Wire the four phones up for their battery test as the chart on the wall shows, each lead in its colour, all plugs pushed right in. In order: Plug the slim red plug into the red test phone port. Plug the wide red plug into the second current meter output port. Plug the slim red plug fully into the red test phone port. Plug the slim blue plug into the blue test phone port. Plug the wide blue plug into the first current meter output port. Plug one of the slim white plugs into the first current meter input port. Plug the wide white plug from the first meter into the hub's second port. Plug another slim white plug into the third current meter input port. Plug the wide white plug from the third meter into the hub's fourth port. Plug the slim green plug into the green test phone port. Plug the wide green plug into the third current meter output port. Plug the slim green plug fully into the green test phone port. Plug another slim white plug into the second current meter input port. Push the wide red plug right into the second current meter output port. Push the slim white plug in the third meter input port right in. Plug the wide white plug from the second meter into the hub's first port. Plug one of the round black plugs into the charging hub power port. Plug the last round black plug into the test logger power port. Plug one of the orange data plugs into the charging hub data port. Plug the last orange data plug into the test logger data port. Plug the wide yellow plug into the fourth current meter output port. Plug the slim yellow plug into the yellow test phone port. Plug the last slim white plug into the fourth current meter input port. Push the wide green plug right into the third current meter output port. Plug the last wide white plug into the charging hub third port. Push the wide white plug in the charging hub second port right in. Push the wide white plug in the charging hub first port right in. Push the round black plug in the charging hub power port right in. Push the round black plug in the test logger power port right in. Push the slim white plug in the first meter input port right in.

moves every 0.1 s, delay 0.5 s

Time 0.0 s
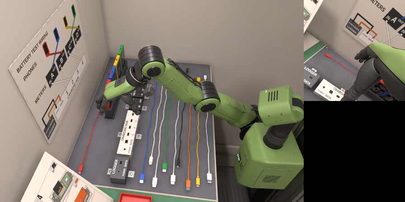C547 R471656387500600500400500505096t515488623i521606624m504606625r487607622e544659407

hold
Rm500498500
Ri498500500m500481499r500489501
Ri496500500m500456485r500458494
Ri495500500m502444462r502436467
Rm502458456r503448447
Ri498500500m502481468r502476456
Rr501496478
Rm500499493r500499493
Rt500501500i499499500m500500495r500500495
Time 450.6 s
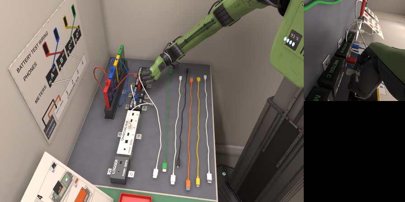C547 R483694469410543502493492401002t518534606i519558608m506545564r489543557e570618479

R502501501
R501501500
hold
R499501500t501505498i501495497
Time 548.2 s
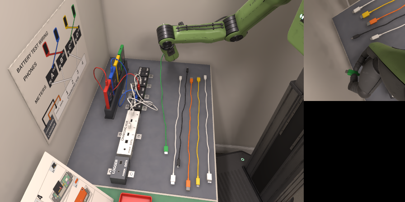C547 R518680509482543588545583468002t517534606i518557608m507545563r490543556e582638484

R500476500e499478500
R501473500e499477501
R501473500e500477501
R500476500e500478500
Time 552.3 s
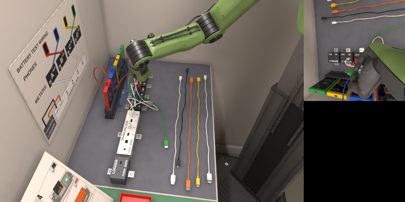C547 R480662453451543576554583487002t518534606i518557608m507545564r490543557e550619453

Rt500504499i501495497m500500501r500500501
R501499500
hold
hold
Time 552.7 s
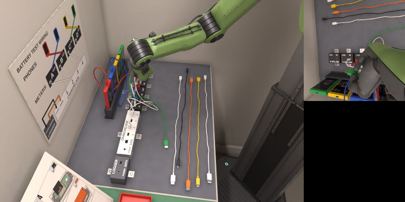C547 R481661453451543575554583487002t518534606i518557608m507545564r490543557e550619453

R497495495499502502500
R492486487497506506500
R486477480495511511500
R480470476493515516500
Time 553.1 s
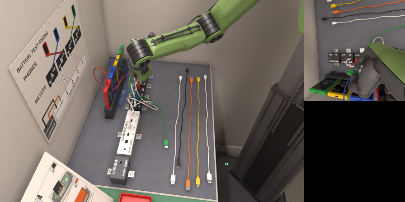C547 R481662453451543575554583487002t518534606i518557608m507545564r490543557e550619453

R477469478492517519500
R476473485491516520500
R475480495492515522500
R474485503492514523500
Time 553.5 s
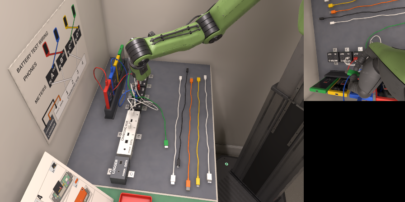C547 R479659451452543576550585484002t518534607i518557608m507545565r490543557e548619452

R473491509492512523500
R471497515492510524500
R470502521492508525500
R470505526492505525500t500505498i501494496m500500499r500500499
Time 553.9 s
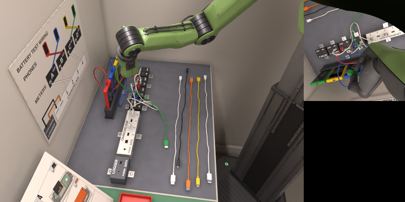C547 R470647442459541582521591465002t518534607i518557608m507545565r490543557e541616447

R473507529492502523500t500507497i501493497
R476507529492499521500t501508496i502493496
R479508528493496518500t501509496i502492496m500500499r500500499
R482508527493494516500i502491495
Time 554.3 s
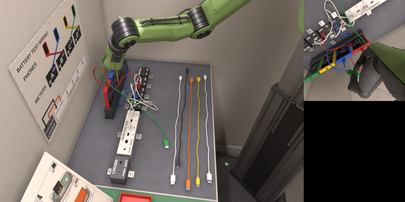C547 R459642446462537585481587454002t518534607i518557608m507545565r490543557e538613452

R486508526493492514500t501509496
R490508525493490512500
R493507523492489510500
R496506521492488508500
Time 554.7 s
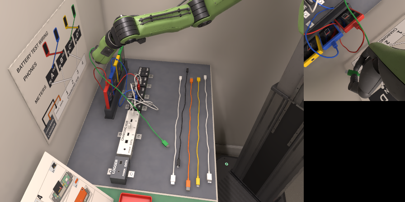C547 R446644458455533583452569446002t517534606i518557608m507545564r490543557e541608465

R499506519492487506500t501508496i501492495
R503505517492486504500t501505498i500494497
R506505515492485502500t501504498i500495497
R510505514492485500500m500500501r500500501
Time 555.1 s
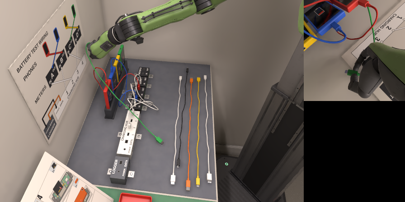C547 R439647469440530574445552434002t517534606i519557608m507545563r490543556e545602477

R514504513492485498500
R517503512491485497500
R520503512491485495500t500505498
R524502512491485493500
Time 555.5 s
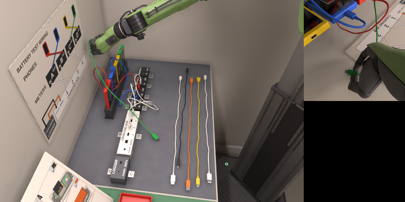C547 R438650476425532558454538419002t517534606i519557608m507545563r490543556e548593486

R527501513490486492500t500506498i501494497
R530501515489488491500t501506497m500500499r500500499
R526503514490493492500t501507497i501492496
R517505512492499495500t502508496i502492495
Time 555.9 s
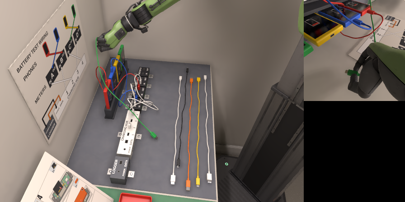C547 R443652481415539535475528407002t518534606i518557608m507545564r490543557e549585493

R508506508495502498500t501507497i501492496
Rt501505498i501495497
hold
R500500500m500500501r500500501
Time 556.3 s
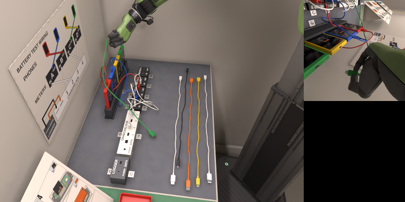C547 R454654486416553511497515401002t517534606i518557609m507545564r490543557e550578497

hold
R501503502499501501500
R503511506498504503500
R504517509497506505500
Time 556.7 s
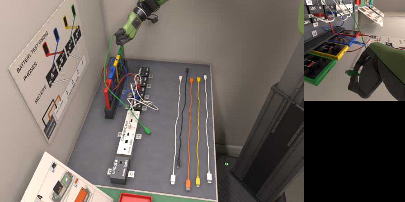C547 R459656490418557506497507400002t517534606i518557609m507545563r490543556e551579497

R504517508498506504500
R503513505500504503500
R502508502501502502500
R501504500500501501500
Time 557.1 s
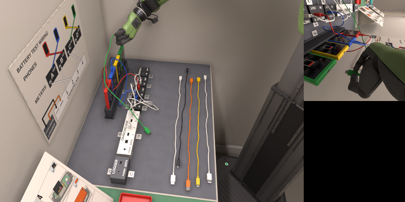C547 R459656490418556506497507400002t517534606i518557608m507545564r490543557e551580497

hold
hold
R499501500500501501500
R499502500
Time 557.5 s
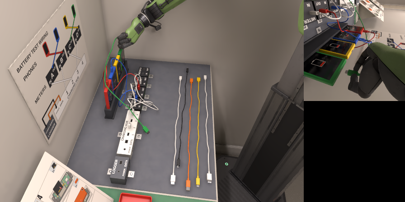C547 R460663493415552511489504401002t517534606i518557608m507545564r490543557e554588493

R500503500500501501500
R500502500
R499501499501501500500
R499501499
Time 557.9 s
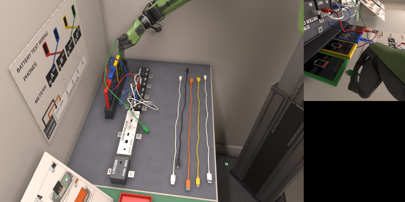C547 R461664493415551512488504401002t517534606i518557608m507545564r490543557e554589493

hold
hold
R501501500
R502501501
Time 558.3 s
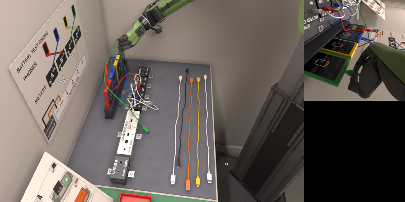C547 R460665493414550513486503401002t517534606i518557608m507545564r490543557e555591492

hold
Rt501506498i501494497
Rt501507497i501493496m500500499r500500499
R499501500t501508497i501492496
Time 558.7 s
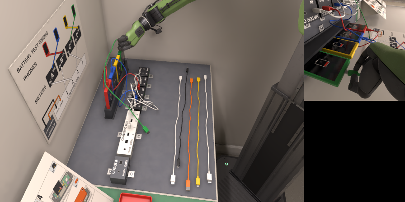C547 R460665493415550515486504401002t517534606i518557608m507545564r490543557e555591492

Rt502508496i502491495
R500501500500500501500t502509496i502490495
hold
hold
